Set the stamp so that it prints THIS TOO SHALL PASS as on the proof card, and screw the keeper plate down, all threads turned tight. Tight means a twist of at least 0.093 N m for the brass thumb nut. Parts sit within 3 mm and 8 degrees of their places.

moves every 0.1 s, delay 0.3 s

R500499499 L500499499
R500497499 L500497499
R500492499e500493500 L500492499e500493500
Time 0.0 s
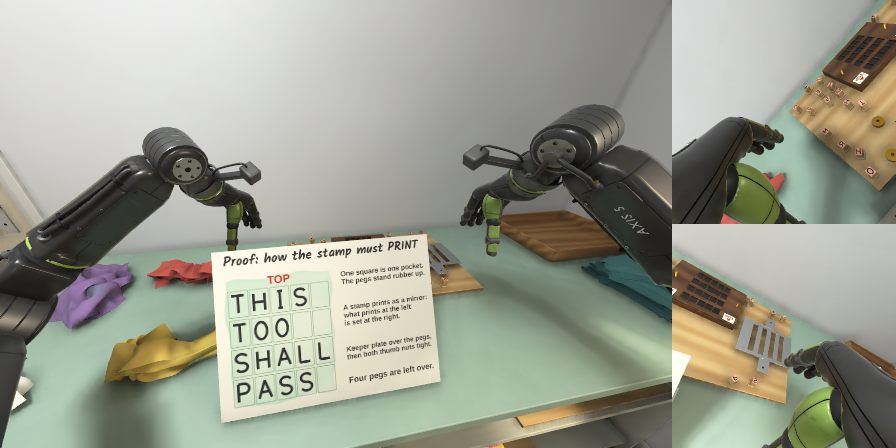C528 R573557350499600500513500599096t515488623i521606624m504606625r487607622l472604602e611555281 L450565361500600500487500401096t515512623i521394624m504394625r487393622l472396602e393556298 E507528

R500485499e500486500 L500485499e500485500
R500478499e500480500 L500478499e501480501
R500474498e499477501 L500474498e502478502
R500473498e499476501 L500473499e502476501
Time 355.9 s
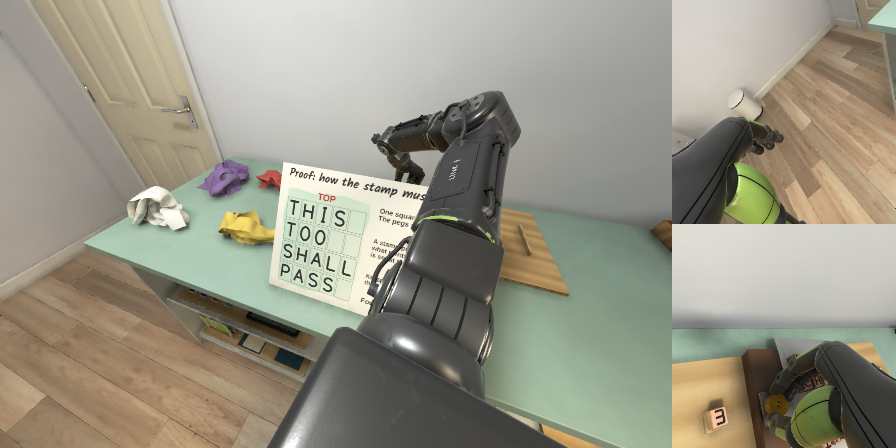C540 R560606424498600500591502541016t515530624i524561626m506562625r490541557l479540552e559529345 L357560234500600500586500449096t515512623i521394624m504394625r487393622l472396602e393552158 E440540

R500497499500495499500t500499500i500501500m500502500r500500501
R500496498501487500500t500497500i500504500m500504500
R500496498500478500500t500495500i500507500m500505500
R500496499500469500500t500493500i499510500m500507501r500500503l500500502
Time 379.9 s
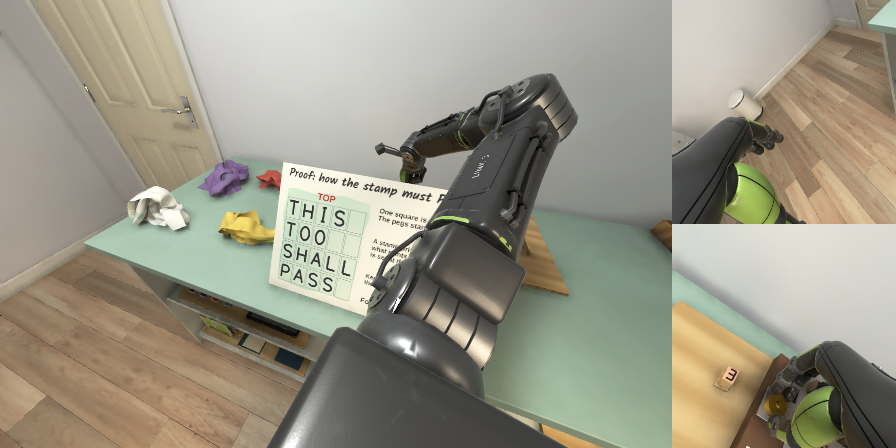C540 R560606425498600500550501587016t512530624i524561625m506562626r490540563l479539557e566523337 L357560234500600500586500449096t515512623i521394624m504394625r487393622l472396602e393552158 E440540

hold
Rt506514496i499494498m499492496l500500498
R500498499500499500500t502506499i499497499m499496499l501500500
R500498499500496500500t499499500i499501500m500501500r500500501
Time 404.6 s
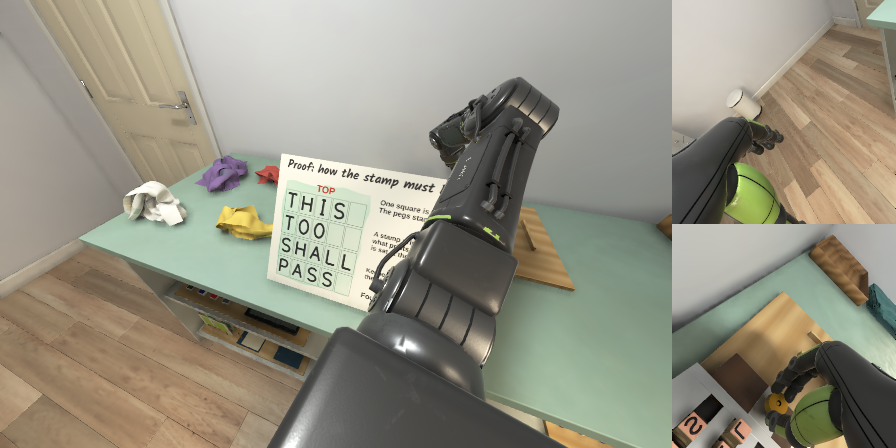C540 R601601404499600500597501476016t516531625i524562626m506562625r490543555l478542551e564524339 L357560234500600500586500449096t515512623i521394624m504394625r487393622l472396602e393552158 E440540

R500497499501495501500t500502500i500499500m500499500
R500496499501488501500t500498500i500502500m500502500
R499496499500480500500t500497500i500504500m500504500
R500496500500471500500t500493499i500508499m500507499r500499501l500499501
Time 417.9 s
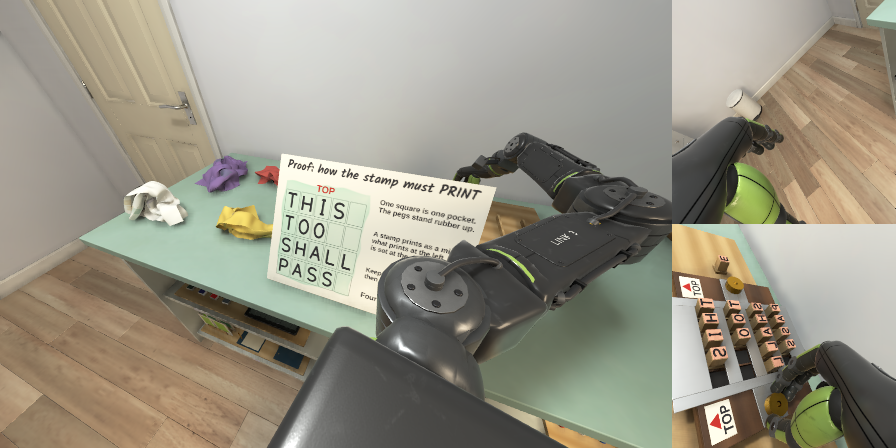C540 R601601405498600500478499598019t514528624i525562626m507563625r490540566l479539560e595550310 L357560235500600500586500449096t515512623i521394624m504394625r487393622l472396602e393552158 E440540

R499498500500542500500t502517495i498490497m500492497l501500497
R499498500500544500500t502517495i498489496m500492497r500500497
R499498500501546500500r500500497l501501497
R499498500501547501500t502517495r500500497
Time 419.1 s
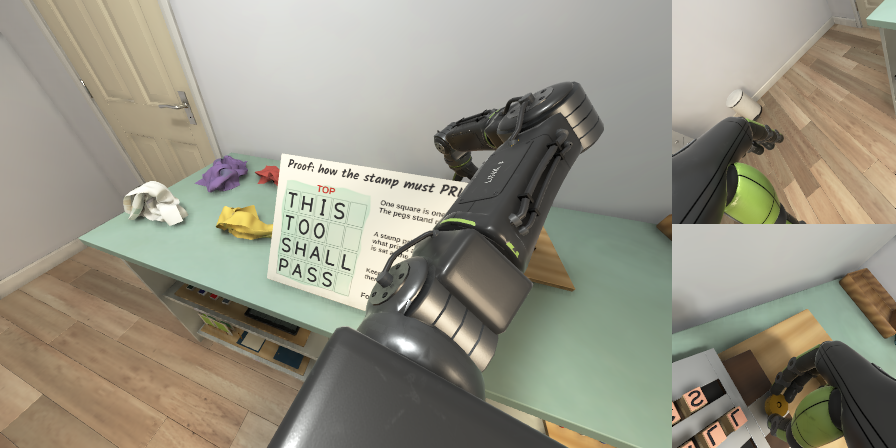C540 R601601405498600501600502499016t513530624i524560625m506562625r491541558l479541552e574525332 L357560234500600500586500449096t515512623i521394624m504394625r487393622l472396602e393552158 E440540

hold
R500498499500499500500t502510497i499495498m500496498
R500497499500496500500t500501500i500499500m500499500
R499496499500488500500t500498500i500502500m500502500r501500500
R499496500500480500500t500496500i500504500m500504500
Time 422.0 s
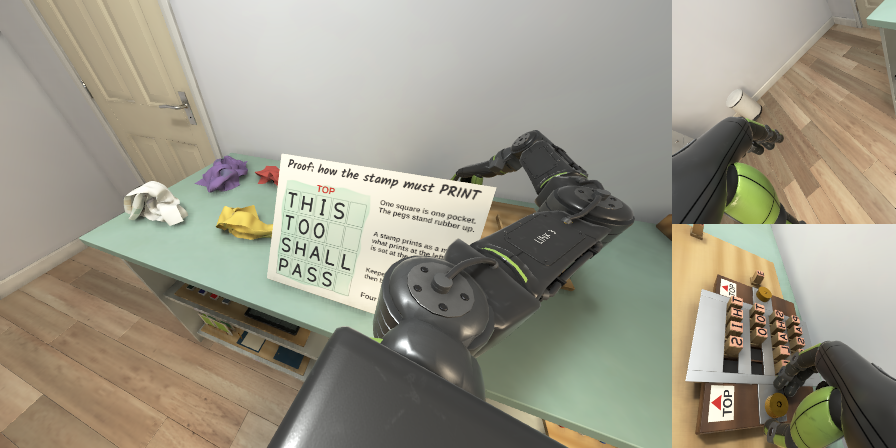C540 R601601405498600501446498584030t515524624i524569626m506569625r490540566l479539560e592555317 L357560235500600500586500449096t515512623i521394624m504394625r487393622l472396602e393552158 E440540

R499499500500515500500t500504500i500494500m500495500
R500498500500522500500t500499500i500498499m500495500
R500498499500529499500m500495500
R500499499500536499500t501508498i499494498m500498499l500500499
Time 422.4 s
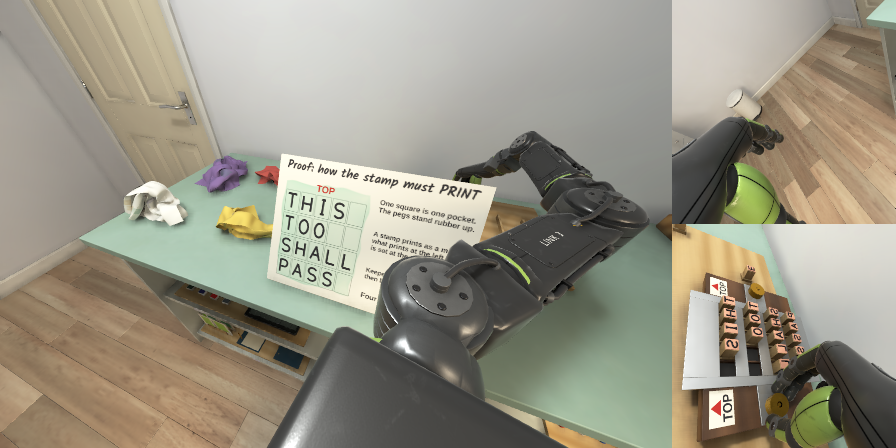C540 R601601405498600501455498589019t515529625i524563626m506563625r490540566l479539560e594554314 L357560235500600500586500449096t515512623i521394624m504394625r487393622l472396602e393552158 E440540

R499498499500540500500t502515496i499491498m500495497r500500497l500500498
R499498499500540500500t502520494i498488497m500493496l501500497
R499498499500539500500m500492496r500500497
R498498500500540500500t503517495r500500497l501500497
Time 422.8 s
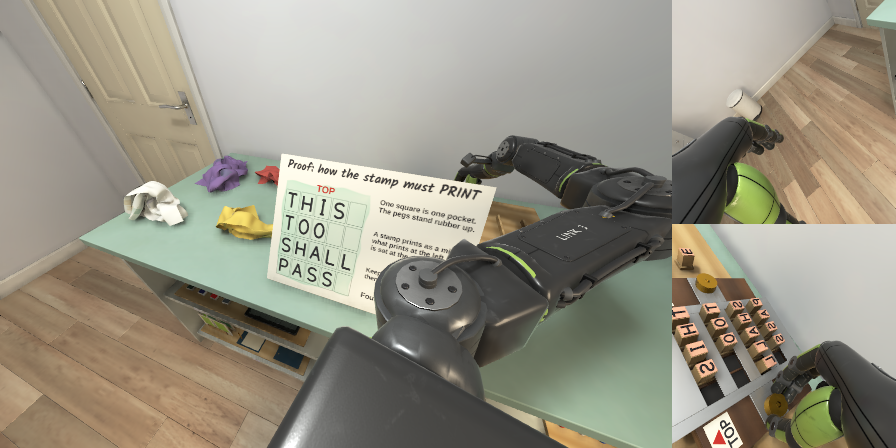C540 R601601405498600500502500600017t514529624i524562626m506561626r490540566l479539559e596545307 L357560235500600500586500449096t515512623i521394624m504394625r487393622l472396602e393552158 E440540

R498498500500543500500r500500497
R499497500501545500500r500500497l500500498
R499497500501544500500r500500497l500500498
R499497500501541500500
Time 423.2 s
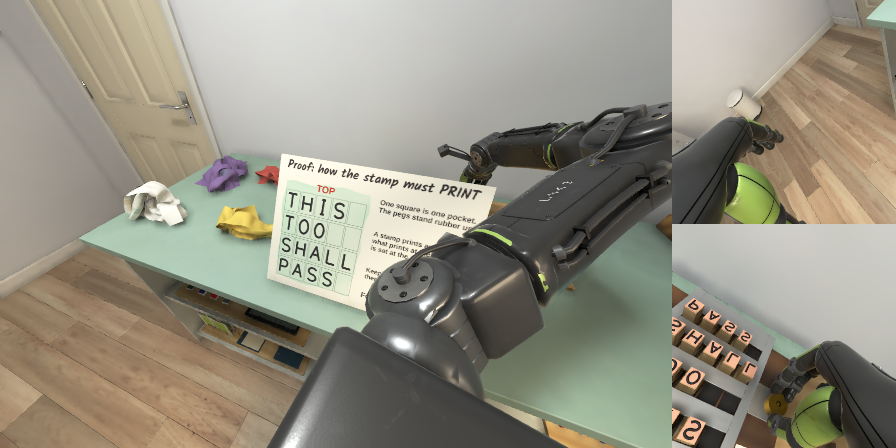C540 R601601405498600500565501576016t514530624i524561626m506561625r490540561l479539555e585523316 L357560235500600500586500449096t515512623i521394624m504394625r487393622l472396602e393552158 E440540

R499497500500537501500m499493497r500501497l500501498
R499497500500530501500
R499497500500521501500
R499497499500510501500i498489496m500494497r499501499l500501499
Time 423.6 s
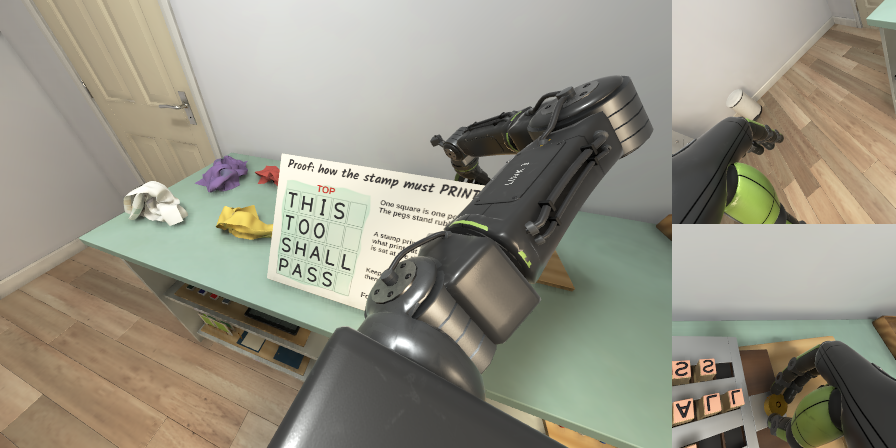C540 R601602405498600501595501530016t513530624i524561626m506560625r490540559l479539553e579522325 L357560235500600500586500449096t515512623i521394624m504394625r487393622l472396602e393552158 E440540

R499497499500503500500
hold
Rt505518494r500502499l500501499
Rt503512497i498493498m500496498r500501499
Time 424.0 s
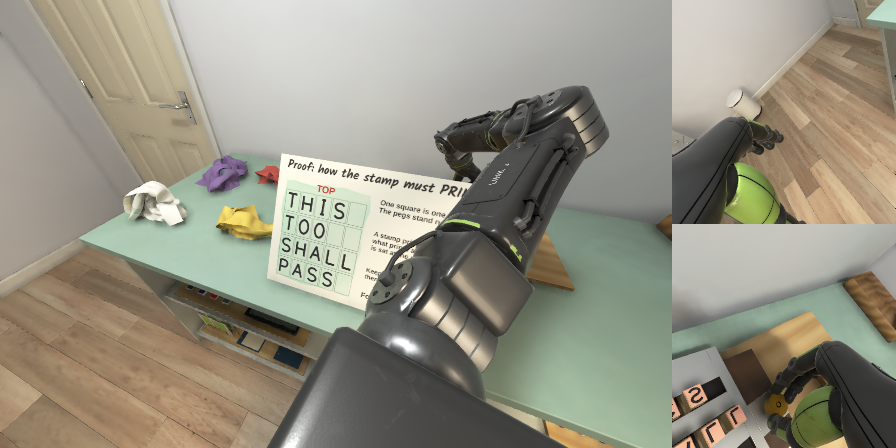C540 R601602405498600501600502505016t513530624i524561626m506560625r490541557l479541552e575526331 L357560234500600500586500449096t515512623i521394624m504394625r487393622l472396602e393552158 E440540

R499497500500498500500t501503500i500498500m500499500r500499500l500500501
R499497500500493500500t500498500i500501500m500501500r500499501l500499501
R499496500500485500500t500497500i500503500m500503500
R499496500500476500500t500494499i500508499m500507499r500500501
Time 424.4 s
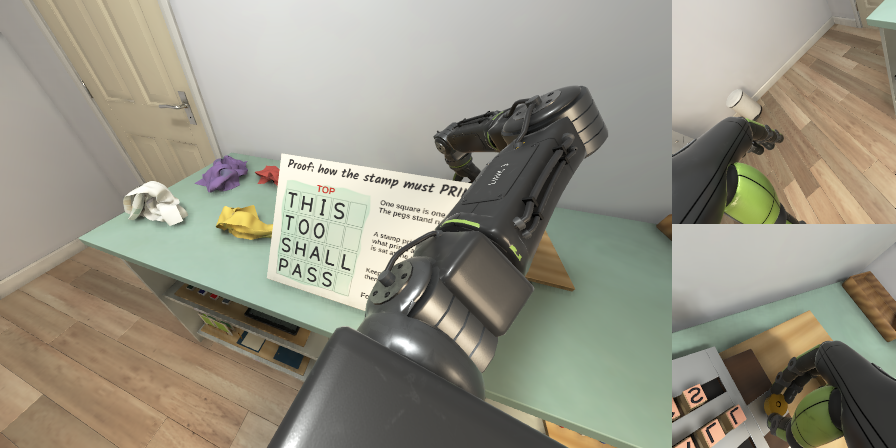C540 R601601405498600501600502506016t514530624i524561626m506561625r490543556l478542551e575526331 L357560234500600500586500449096t515512623i521394624m504394625r487393622l472396602e393552158 E440540

R499497499500466500500t501493500i499509499m500509500r500500502l501500502
R498498499501459501500t501496500i499506499m500507500r500499506l501499506
R499498499501457501500t501499500m500503500l501499505
R500499499500457500500t501501500r500500503l500500503
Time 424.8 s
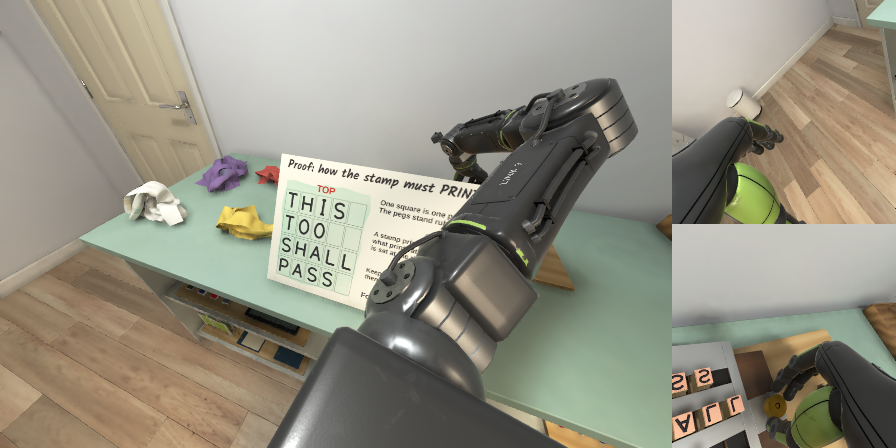C540 R601600405498600501594502534026t513525624i524567626m506566625r490541557l478541552e578523327 L357560234500600500586500449096t515512623i521394624m504394625r487393622l472396602e393552158 E440540

R500499499500460500500i500499500r500500502l500500502
R500499500501462500500r500500502
R499499499500464500500l501499502
R499499499500465500500r500500502
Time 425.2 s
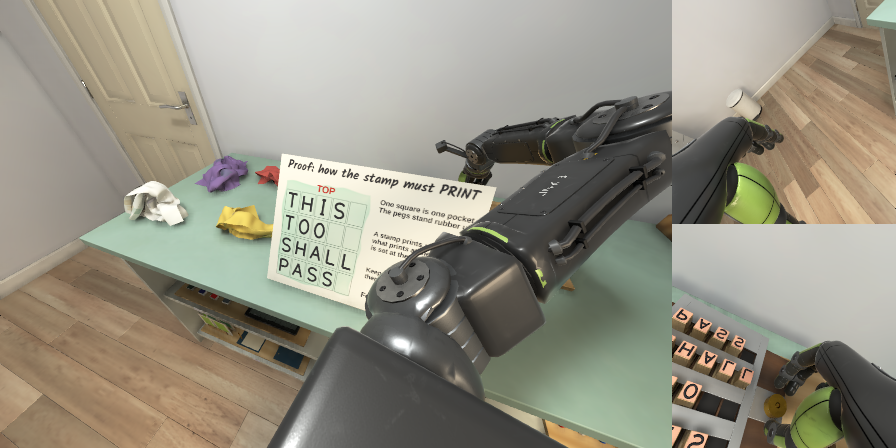C540 R601600406497600501548501588033t515523624i523571625m506571625r490541563l478540557e589526312 L357560235500600500586500449096t515512623i521394624m504394625r487393622l472396602e393552159 E440540

R499499499500465499500
R499500500500463499500
R499501500500462500500
R498501499501466500500
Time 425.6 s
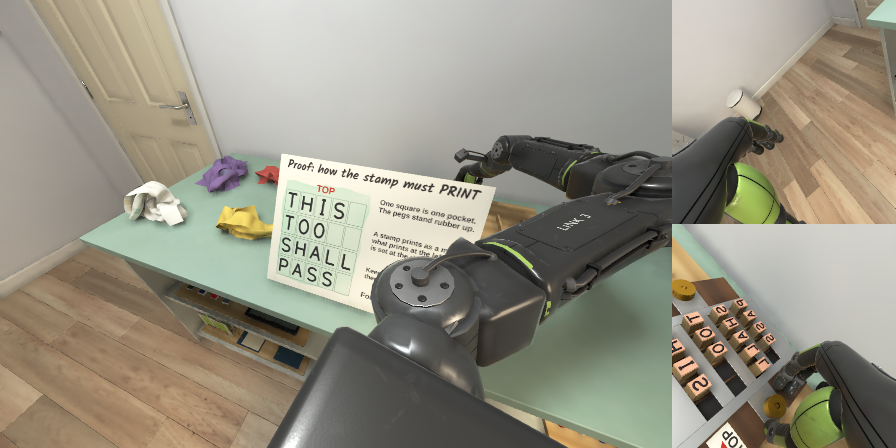C540 R601600406497600501504500600032t515523624i523570625m506571625r490541565l479539559e595539307 L357560235500600500586500449096t515512623i521394624m504394625r487393622l472396602e393552159 E440540

R498501499501473499500
R499500499500484499500
hold
hold
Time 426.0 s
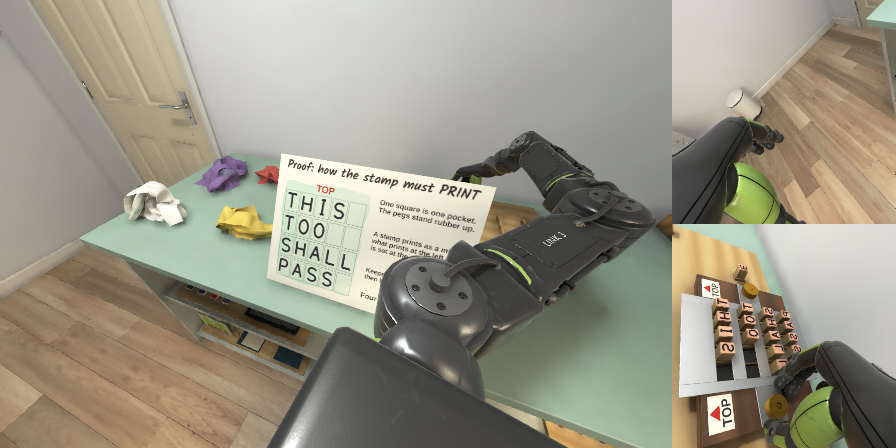C540 R601601405497600501449498586032t515523624i523570625m506571625r490541566l479539559e593555316 L357560235500600500586500449096t515512623i521394624m504394625r487393622l472396602e393552158 E440540

Rt500503500i500498500m500497500
R500498499500502500500t500505500i500496500m500496500
R500498499500504500500m500496500
R500498499500508499500t500504500i500496500m500496500
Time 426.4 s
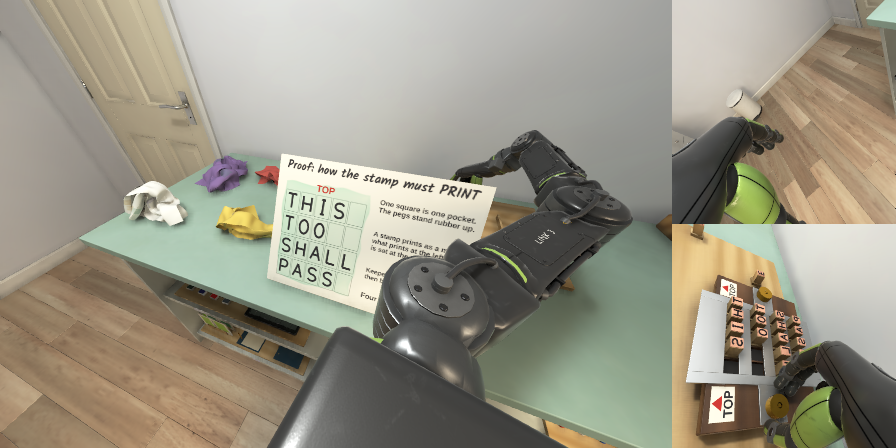C540 R601601405497600501445498583032t515523624i523570625m506571625r490541566l479539559e592555318 L357560235500600500586500449096t515512623i521394624m504394625r487393622l472396602e393552158 E440540

R499499499500511499500t500504500i500496500m500496500
R499499499500517500500t500504500m500496500
R500499500500525500500t500504500i500496500m500498500
R500498500500533500500t501502499i500499500m500499500
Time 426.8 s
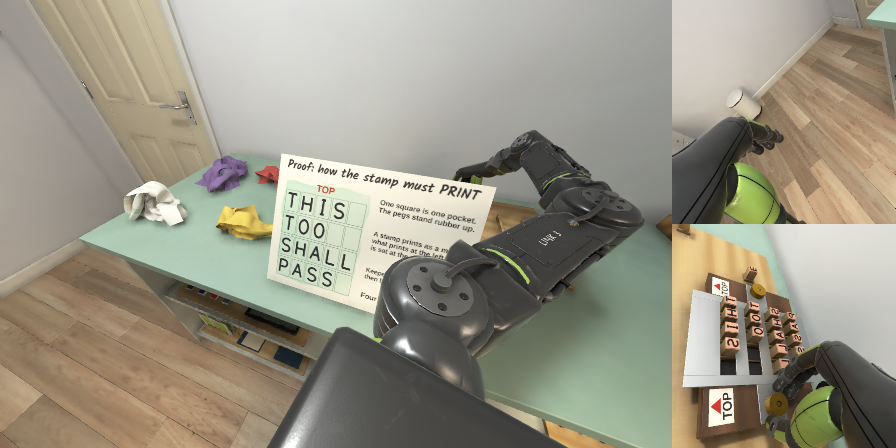C540 R602601405498600501453498588022t515528624i523565625m506565625r490541566l479539559e593554315 L357560235500600500586500449096t515512623i521394624m504394625r487393622l472396602e393552158 E440540

R499498500500538500500t501509498i499497499m500497499r500500498l500500499
R499499500500539500500t502515495i499494498m500494497r500500497l500500497
R499498500500539500500t501517495i499492498m500493497l501500497
R499498500500540500500t501517494i499491497m500493497r500500497
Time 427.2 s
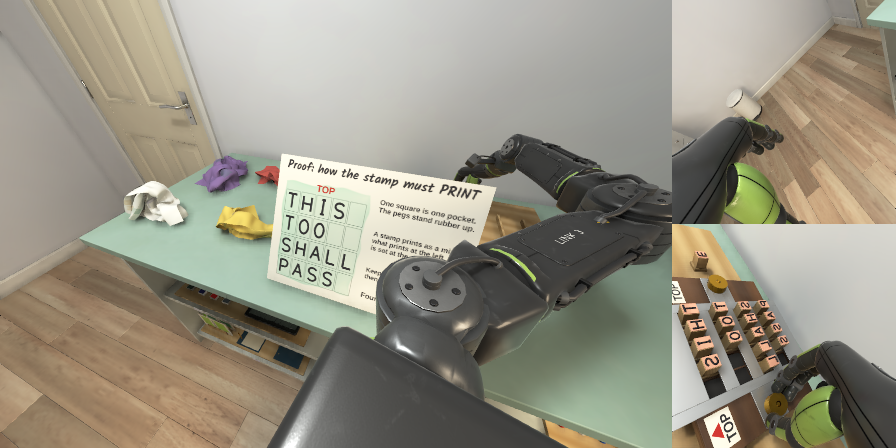C540 R602601405498600500500500600018t515530624i524564625m506563625r490541565l479539559e596544307 L357560235500600500586500449096t515512623i521394624m504394625r487393622l472396602e393552159 E440540

R499498500501542500500t501516495m500493498r500500497l501501497
R499497500501544500500
R500497500500545500500r500500497l500500498
R500497500500544500500i498492498r500501497l500500498
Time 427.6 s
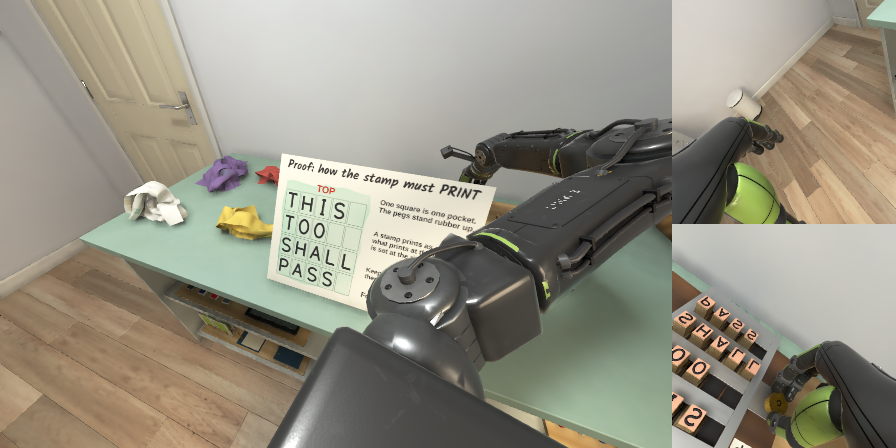C540 R601601405498600500550501587016t515531624i524563625m506562624r490540562l479539556e591529311 L357560235500600500586500449096t515512623i521394624m504394625r487393622l472396602e393552159 E440540

R499497500500541500500
R499497499500534500500
R499498499501526500500r500501498l500501499
R499498498501516500500t503514496i498493498m500495498
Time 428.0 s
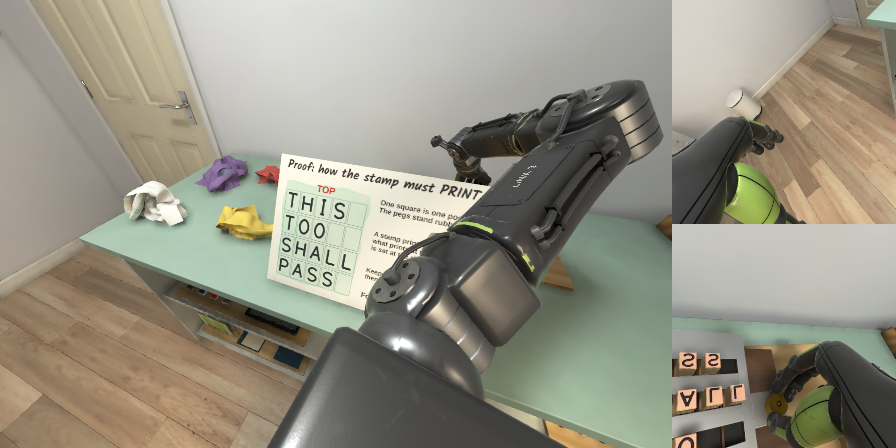C540 R601601405498600500593502538016t515531624i524562625m506562625r490541558l479540553e581523323 L357560235500600500586500449096t515512623i521394624m504394625r487393622l472396602e393552158 E440540

R500497498500506501500t503512497i499494498m500496498l500501499
Rr499501499l500501499
R499498499500500500500t501512497
hold
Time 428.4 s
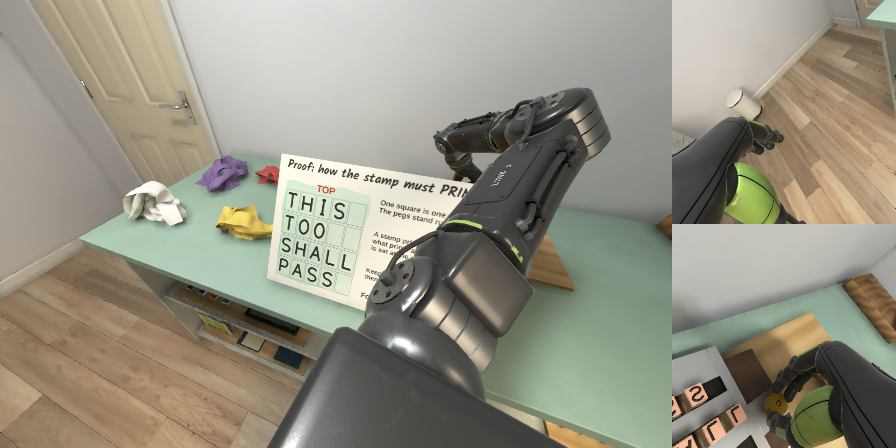C540 R601601405498600501600502505016t515531624i524563625m506562625r490542557l479541552e576526330 L357560234500600500586500449096t515512623i521394624m504394625r487393622l472396602e393552158 E440540

hold
R500497499500499500500t500506498i499497499m500498499
R500497499500497500500t500499500i500501500m500500499
R500497499500491499500t500497500i500502500m500502500
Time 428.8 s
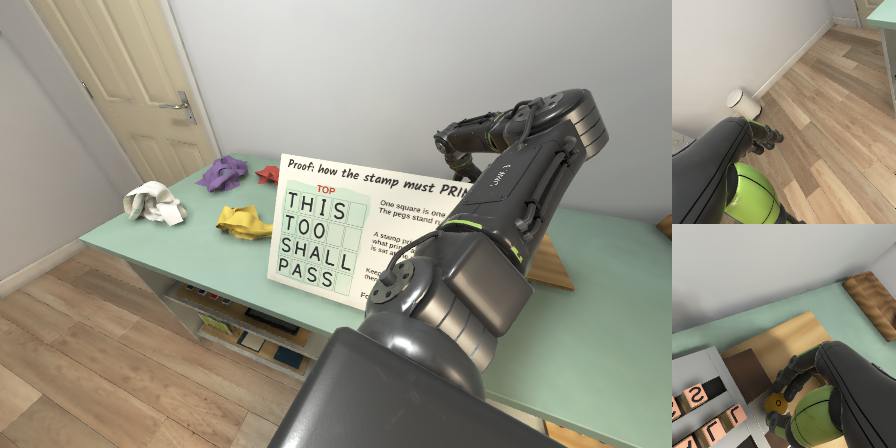C540 R601601405498600501600502505016t516531624i524563625m506562625r490543556l478542551e576526331 L357560234500600500586500449096t515512623i521394624m504394625r487393622l472396602e393552158 E440540

R499496500500482499500t500496500i500504500m500504500
R499496500500471500500t500493500i500507500m500507501r500499502l500499502
R500497500500462501500t500495500i500505500m500506500r500499504l500499503
R500498499500458500500r501497505l501497504
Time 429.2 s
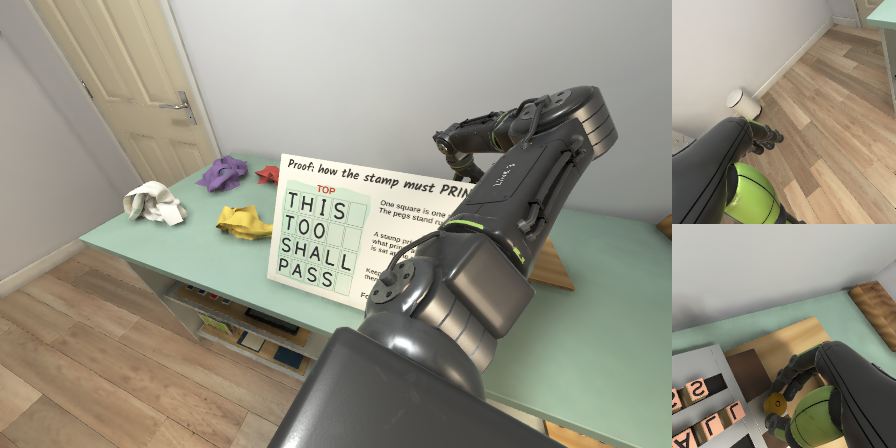C540 R601601405499600501599501516021t516529625i524565625m506564625r490543556l478542551e576525329 L357560234500600500586500449096t515512623i521394624m504394625r487393622l472396602e393552158 E440540

R500499499500457500500t499499500i499500500m500501500r500499506l501499505
R499499499500458500500r500500504
R499499500500460500500r500501503l500500503
R500499500500463500500r500500502
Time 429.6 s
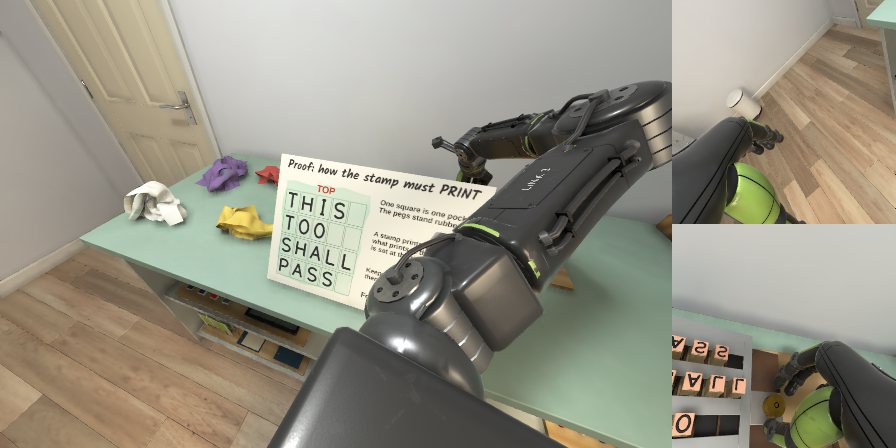C540 R602600406498600500568501573032t516523625i524570625m506571625r490540561l479539556e586523316 L357560235500600500586500449096t515512623i521394624m504394625r487393622l472396602e393552158 E440540

R500499499500464500500r500500502l500500502
R499499499500465500500
R499500499500464500500r500500501
R499501499500463500500
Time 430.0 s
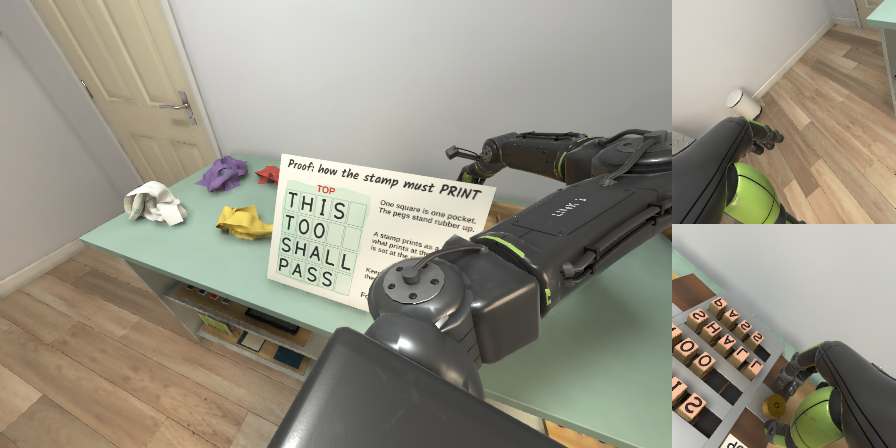C540 R602600406498600500524500597032t515523625i523570625m506570625r490541565l478539559e592532309 L357560235500600500586500449096t515512623i521394624m504394625r487393622l472396602e393552159 E440540

R498501500500464500500
R498501500500469499500
R499500499501477499500
R499499499500489500500
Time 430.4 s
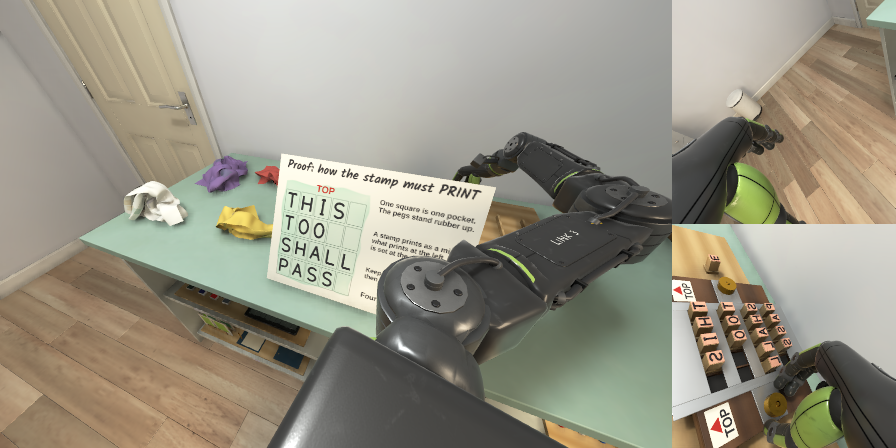C540 R602601406497600500470499595032t515523625i523570625m506570625r490541566l478539560e595550310 L357559235500600500586500449096t515512623i521394624m504394625r487393622l472396602e393552159 E440540

R499498499500497500500
hold
hold
R499499500500501499500t500506500i500495500m500495500
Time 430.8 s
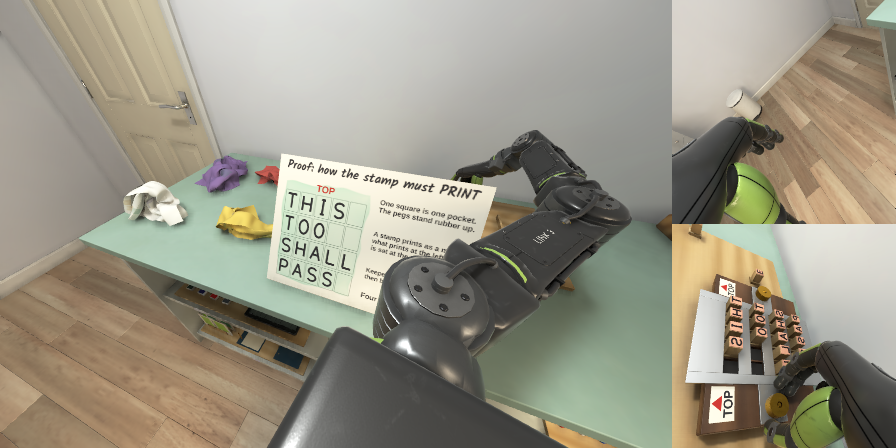C540 R602601405497600501445498584032t515523625i523570625m506570625r490541566l478539560e592555318 L357560234500600500586500449096t515512623i521394624m504394625r487393622l472396602e393552158 E440540

R499499500500503499500
R499499499500505500500t500506500i500495500m500495500
R499499499500509500500t500505500i500495500m500495500
R499498500500514500500t500505500i500495500m500495500
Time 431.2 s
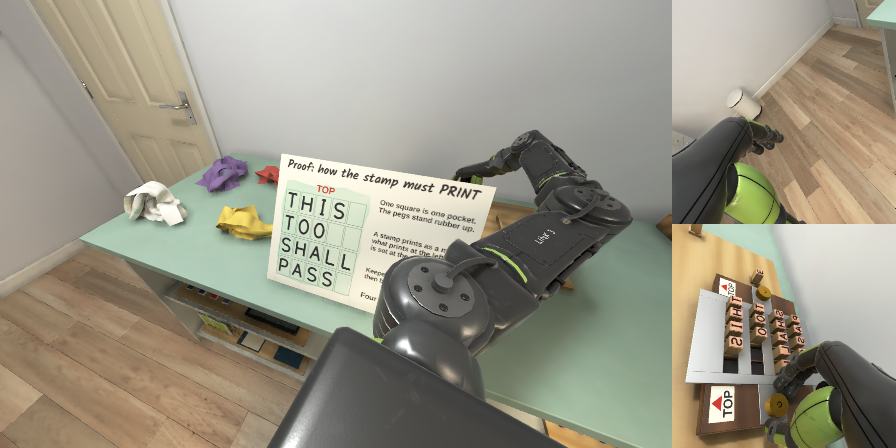C540 R602601406498600501447498585025t515527625i523567625m506567625r490541566l478539560e592555317 L357560235500600500586500449096t515512623i521394624m504394625r487393622l472396602e393552158 E440540

R499498500500520500500t500500499i500495500m500495500
R499499500500527499500t501506498i500498499m500498499
R500499499500535499500t502513496i499496498m500496497r500500498l501500498
R500498499500540500500t503520494i499493497m499494496r500500497
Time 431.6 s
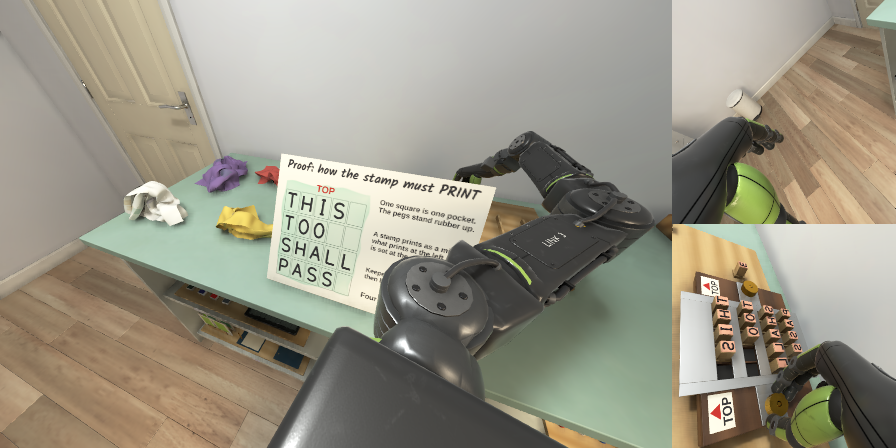C540 R602601406498600501461499592019t514529625i524563626m506563626r490541566l478539560e594554314 L357560235500600500586500449096t515512623i521394624m504394625r487393622l472396602e393552158 E440540

R499498500500539500500m499493497l501500497
R499497500501539500500t502517495i498491497r500500497
R499497500501541500500r500500497l501500498
R499497501501543501500l501500498
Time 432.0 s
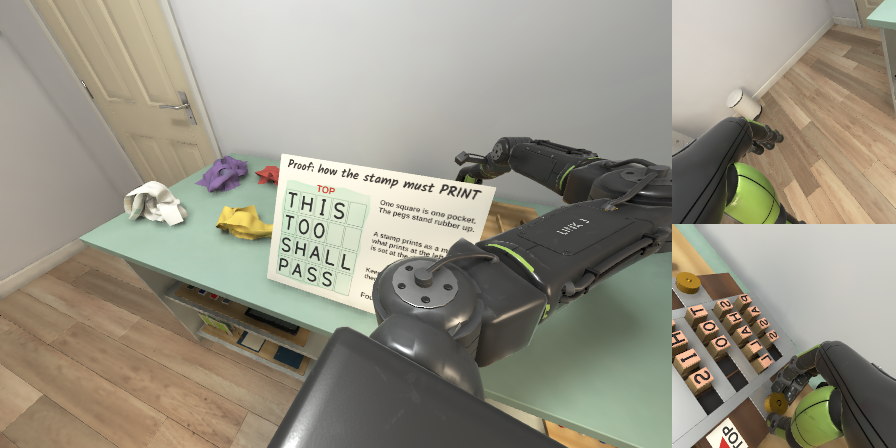C540 R602602405499600500514500599016t515531624i524563625m506562625r490541564l479539558e595542307 L357560235500600500586500449096t515512623i521394624m504394625r487393622l472396602e393552159 E440540

R499497500501544501500r500500497l500500498
R499497500500545500500
R499497500500543500500t501517495r500501497l500500498
R499497500500538500500
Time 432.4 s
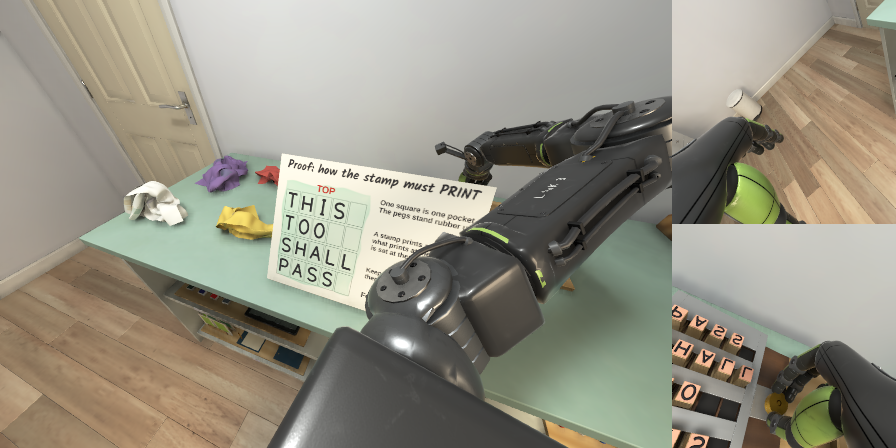C540 R602602405498600501575501567016t515531624i523563625m506562625r490540560l479539555e585524318 L357560235500600500586500449096t515512623i521394624m504394625r487393622l472396602e393552158 E440540

R499497499500530500500r500501498l500501498
R500497498500523500500
R500497498500512500500
R500497499500504500500r499501499l500501499
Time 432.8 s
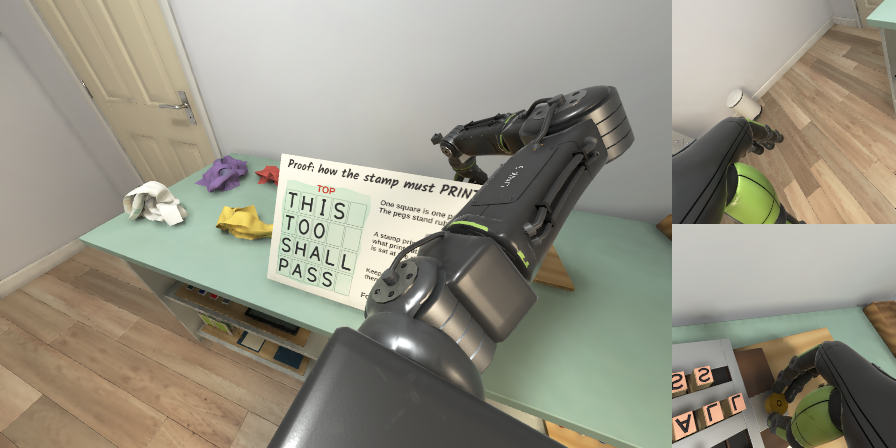C540 R602602405498600501599502516016t514531624i523563625m506562625r490541558l479540553e577526329 L357560234500600500586500449096t515512623i521394624m504394625r487393622l472396602e393552158 E440540

hold
hold
R499497499500498500500t502513496i499493498m500495498
R499496499501495500500t501504499i500498499m500498499
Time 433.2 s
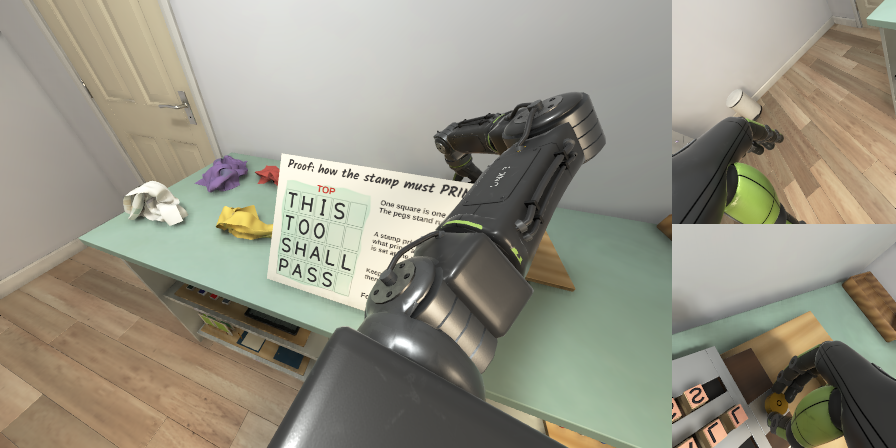C540 R602602405498600501600502505016t514531624i523563625m506562625r490542557l478541552e576527331 L357560234500600500586500449096t515512623i521394624m504394625r487393622l472396602e393552158 E440540

R500496499501488500500t500499500i500501500m500501500
R500495499500479500500t499497500i500503500m500503500
R500495499500469500500t499495500i500505500m500505500
R500497499500461500500t500493500i500507500m500507500r500499504l501498503
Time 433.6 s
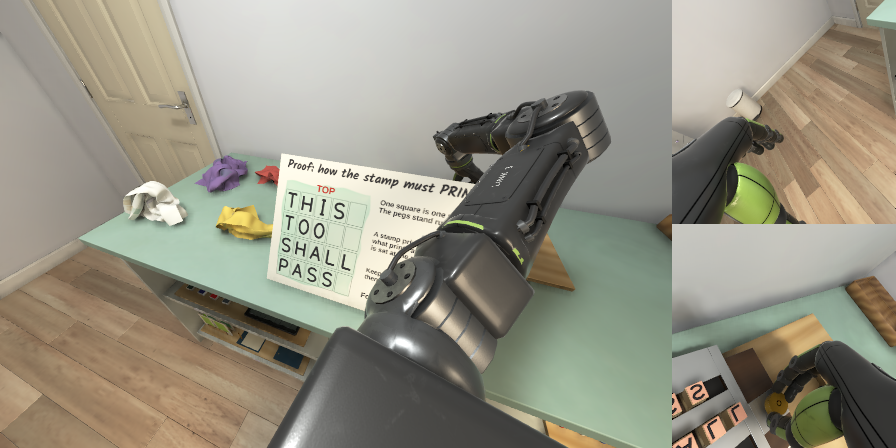C540 R602601405498600501599502511018t515530624i524564625m506562625r490542556l478541551e576527330 L357560234500600500586500449096t515512623i521394624m504394625r487393622l472396602e393552158 E440540

R499499499500457500500t501495500i500504500l501498506
R499500500500456501500t501498500m501503500r500499507
R500499500500458500500r500499505
R500499499501462500500r500499505l500500502
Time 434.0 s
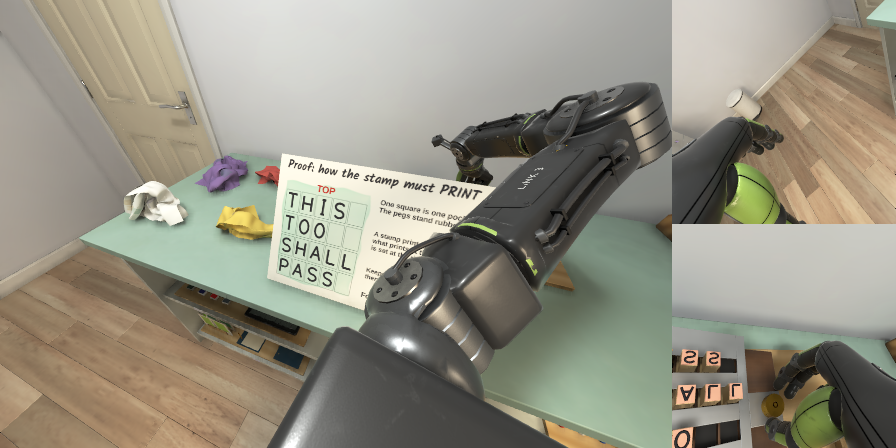C540 R602600406498600501582501558030t514524625i524570625m506568625r490541558l479540553e582523321 L357560235500600500586500449096t515512623i521394624m504394625r487393622l472396602e393552158 E440540

R499499499500464500500r500500502l500500502
R499499499500464500500r500500502
R499499499500464500500
R499500499500465499500
